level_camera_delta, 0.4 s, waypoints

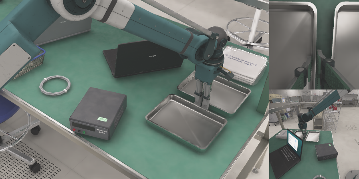R 306 978 1121, 0 100 0, -61 0 -79, 10. Camera 1004, 1 63 77, 100 -2 0

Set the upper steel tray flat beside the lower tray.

R500494500501500500490
